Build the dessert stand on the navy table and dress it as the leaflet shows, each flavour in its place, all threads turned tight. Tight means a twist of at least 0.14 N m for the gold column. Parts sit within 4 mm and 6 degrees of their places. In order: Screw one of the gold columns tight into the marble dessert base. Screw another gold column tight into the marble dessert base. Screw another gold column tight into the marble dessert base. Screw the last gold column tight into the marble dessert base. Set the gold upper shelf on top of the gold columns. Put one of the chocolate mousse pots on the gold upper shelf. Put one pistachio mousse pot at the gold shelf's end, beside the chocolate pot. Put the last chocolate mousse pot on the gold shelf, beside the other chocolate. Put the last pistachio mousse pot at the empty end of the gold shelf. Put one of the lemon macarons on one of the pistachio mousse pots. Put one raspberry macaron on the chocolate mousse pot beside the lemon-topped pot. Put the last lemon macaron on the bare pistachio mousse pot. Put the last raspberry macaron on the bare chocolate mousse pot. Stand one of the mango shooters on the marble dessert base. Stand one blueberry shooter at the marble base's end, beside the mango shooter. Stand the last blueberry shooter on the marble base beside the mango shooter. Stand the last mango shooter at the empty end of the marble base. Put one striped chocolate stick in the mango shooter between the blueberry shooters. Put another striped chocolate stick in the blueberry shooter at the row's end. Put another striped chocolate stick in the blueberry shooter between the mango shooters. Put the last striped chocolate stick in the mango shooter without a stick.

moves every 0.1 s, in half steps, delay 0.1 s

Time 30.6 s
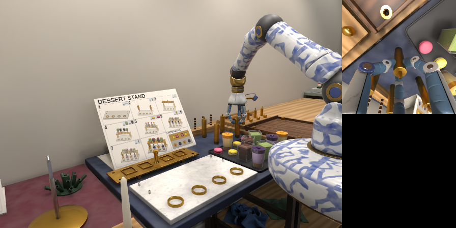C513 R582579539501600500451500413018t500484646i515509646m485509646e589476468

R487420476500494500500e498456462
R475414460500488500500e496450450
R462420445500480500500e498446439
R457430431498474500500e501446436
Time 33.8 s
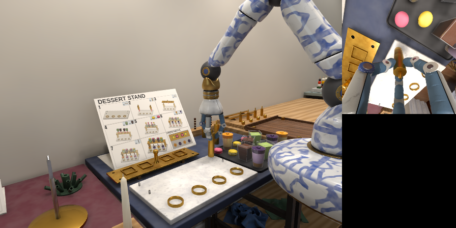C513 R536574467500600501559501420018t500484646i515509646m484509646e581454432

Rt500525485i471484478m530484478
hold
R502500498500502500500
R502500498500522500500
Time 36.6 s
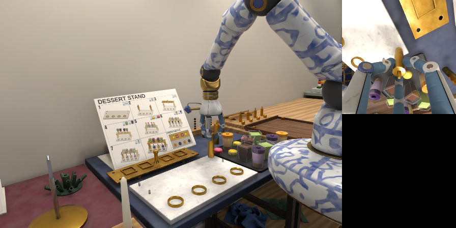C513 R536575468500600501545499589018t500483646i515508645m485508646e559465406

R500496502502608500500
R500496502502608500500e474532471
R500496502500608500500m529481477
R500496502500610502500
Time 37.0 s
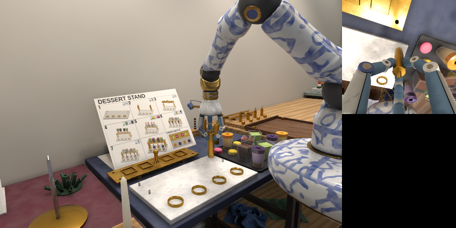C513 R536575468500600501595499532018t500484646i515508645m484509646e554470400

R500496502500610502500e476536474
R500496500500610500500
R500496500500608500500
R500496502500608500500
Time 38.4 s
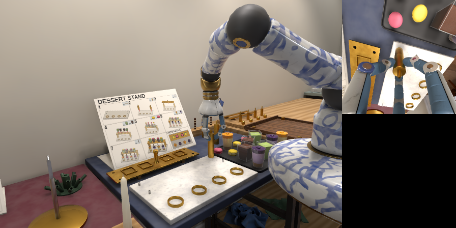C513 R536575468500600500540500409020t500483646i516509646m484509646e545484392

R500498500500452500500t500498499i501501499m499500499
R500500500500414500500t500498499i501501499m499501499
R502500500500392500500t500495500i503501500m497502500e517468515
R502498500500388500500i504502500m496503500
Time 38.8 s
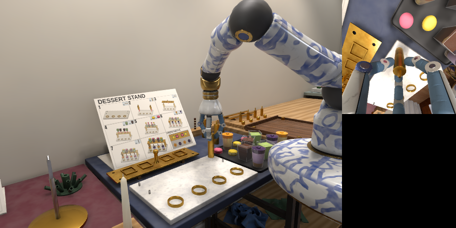C513 R536574468500600500574500433025t500480646i518510646m482510646e547480393

R502498500500388500500i503502501
R500500500500388500500t500498500m499501500
R500500500500386500500e523468522
R500500500500388500500
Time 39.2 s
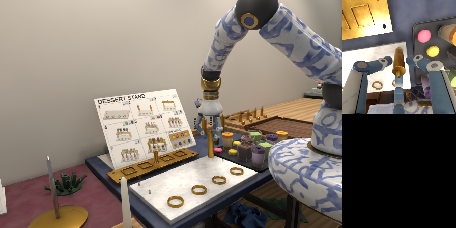C513 R536574468500600500600500508033t500476646i521512647m479512646e552473398

R500498500500388498500
R500498500500388500500
R500498500500388500500
R502500500500388500500e526476525
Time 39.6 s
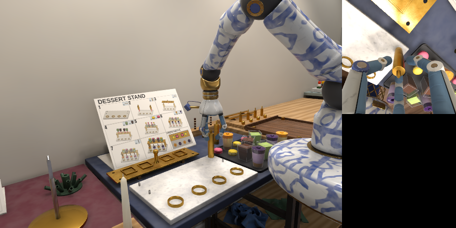C513 R536574468500600501563500578033t500476646i521512647m479512646e557467403

R502500500500388500500
R500500500500388500500
R500498500500390498500
R500498500498388498500
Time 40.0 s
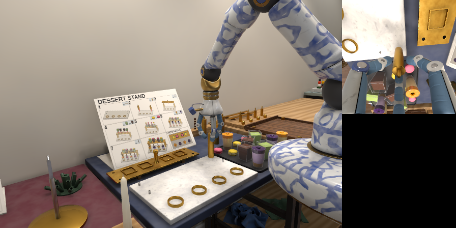C513 R536574468500600501487499599033t500476646i521512647m479512646e563461409

R500498500498388500500e522486528
R500500500498388500500
R500500500500388500500
R500498500500388500500
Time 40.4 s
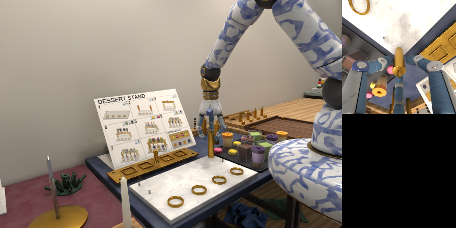C513 R536574468500600501419500558033t500476646i521512647m479512646e568458415

R502500500500388500500
R500500500498390498500e517494523
R500500500498388498500
R500498500500388500500
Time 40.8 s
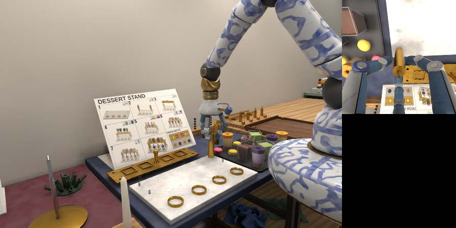C513 R536574468500600501402501482033t500476646i521512647m479512646e572456421

R500498500500388500500
R500500500498390500500e514496520
R500500500498388500500
R500500500500388500500
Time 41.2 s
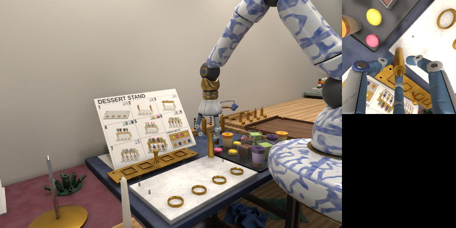C513 R535574468500600500445500416033t500476646i521512647m479512646e576455426

R500498500500388500500
R500500500498388500500
R502500500498388500500
R502500500500396500500e511498516
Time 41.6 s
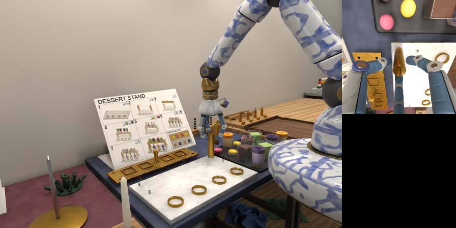C513 R535574468500600500534500406033t500476646i521513647m479512646e581454432

R500498500500434500500
R500500500500476500500
hold
hold
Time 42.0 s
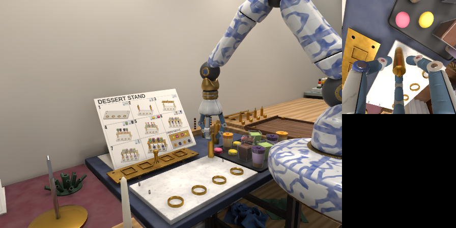C513 R536574468500600501560501420033t500476646i521512647m479512646e581454433

Rt500502501i498498500m501499501
Rt500504501i496497500m503498501
Rt500504500i496497500m504498500
Rt500506500i495498500m505497500
Rt500506500i495498500m505497500
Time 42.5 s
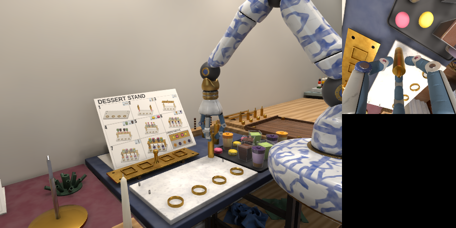C513 R536574468500600501559501420026t500479647i518510647m482510647e581454433

Rt500505500i495498500m505498500
Rt500505498i493496497m507496497
R500500500t500515492i481489488m519489488
Rt500524485i471483478m529483478
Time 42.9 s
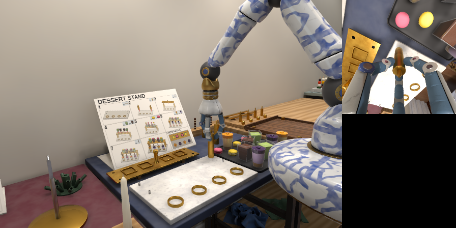C513 R536574468500600501559501419021t500482647i516509647m484509647e581454433

Rt500526484i469482475m531482475
R500498500500506500500
R500498500500544500500t500524485i470482476m530482476
R500498500500586500500
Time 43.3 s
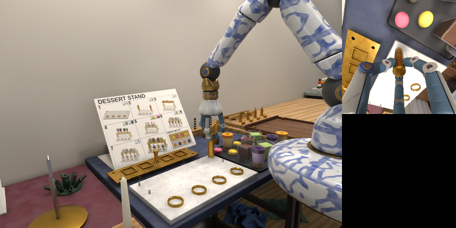C513 R536574468500600501549500413018t500484646i515509646m485509646e581454432

R500498500500608500500
R500498500502612500500
R500498500502612500500e482502471
R500498500502612500500
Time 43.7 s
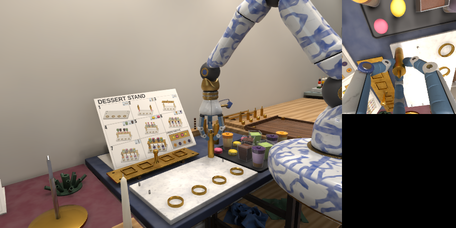C513 R536574468500600501482501402018t500483646i515508646m485509646e579454430

R500498500500612500500
R500496500500612500500
R500496500502612500500
R500498500502612500500e478506472
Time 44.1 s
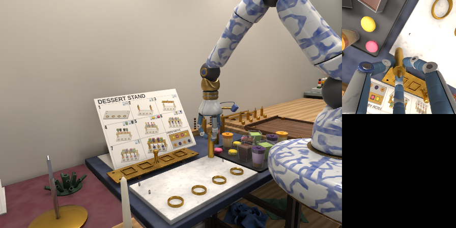C513 R536574468500600500411500454018t500483646i515508646m485509646e574455424

R500498500502614500500
R500496502502614500500
R500496502500612500500i469484477m529482477
R500496500500612502500e478510472
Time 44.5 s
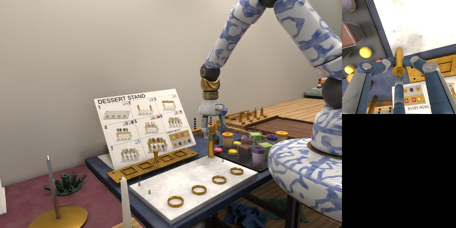C513 R536575468500600500406500533018t500483646i515508646m485509646e570457418

R500496500502612500500
R500496500502612500500
R500496502502612500500
R500496502502612500500
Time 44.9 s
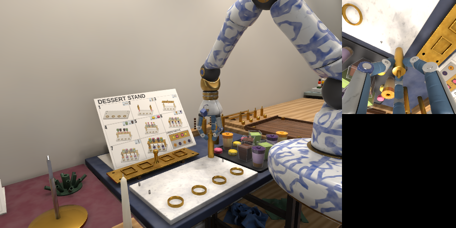C513 R536575468500600500450500587018t500483646i515508646m485509646e566459414

R500496502500612500500e475520468
R500496502500612502500
R500496500502612500500
R500496500502612500500
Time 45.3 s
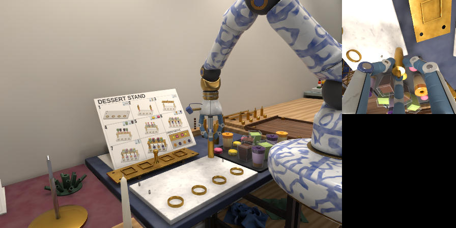C513 R536575468500600500538500593018t500483646i515508646m485508646e560464406

R500496500502612500500e471528467
R500496502500612500500
R500496502500612500500
R500496502500612500500e476532470
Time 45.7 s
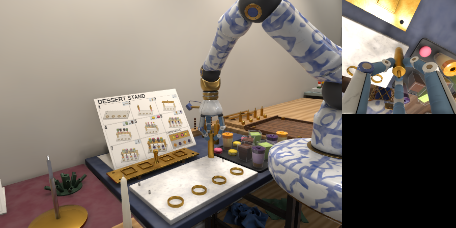C513 R536575468500600500589500545018t500483646i514509646m485509646e555469402

R500496500502612500500
R500496500502612500500
R500496500500612500500e477536476
R500496500500612502500
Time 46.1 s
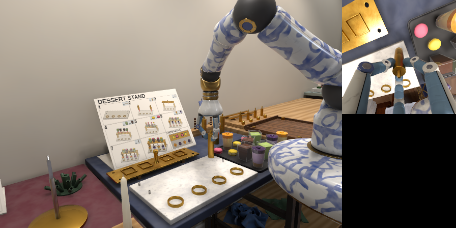C513 R536575468500600501594500466018t500483646i515509646m485509646e550475396

R500494500500612502500
R500494500500606500500i470482477m529480477e480536484
R500496502500566500500
R500494500500526500500
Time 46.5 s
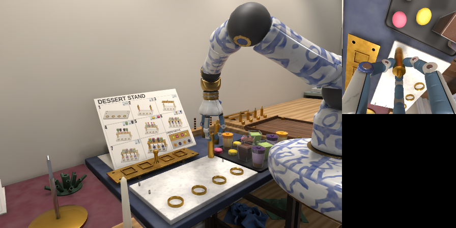C513 R536575468500600501545500411018t500483646i515509646m485509646e546483392

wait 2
Rt500519490i476486484m523485484
Rt500507497i491495496m508494496
Rt500499500i501500500m499500500
R500496502500490500500t500499500i501500500m499500500
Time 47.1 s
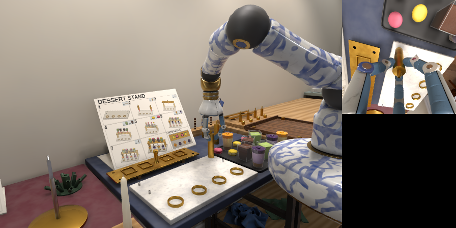C513 R536575468500600500540500408019t500483646i515509646m485509646e545484391

R500496502500452500500t500498499i501501499m499501499
R500498500500412500500t500498499i501500499m499501499
R502500498500392500500t500495500i503502499m497502499e519468514
R502500500500390500500i504502500m496502500
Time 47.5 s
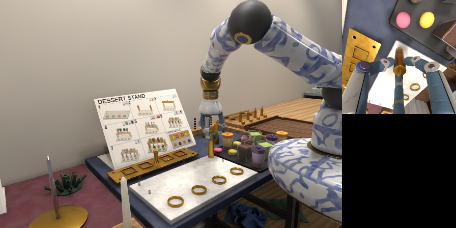C513 R536574468500600501574500433025t500480646i518510646m482510646e548479394

R502500500500388498500
R500500500500388498500
R500500500500388500500t500499500e523466522
R500498500500388500500
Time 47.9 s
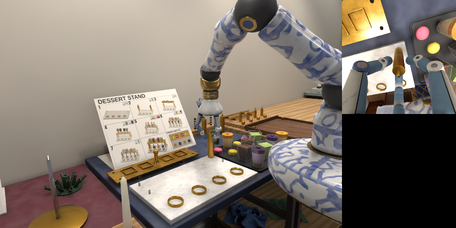C513 R536574468501600500600500497032t500476646i521512646m479512646e551474397

R502498500500388500500
R502498500500388500500
R500500500498390500500e526474527
R500500500498390500500
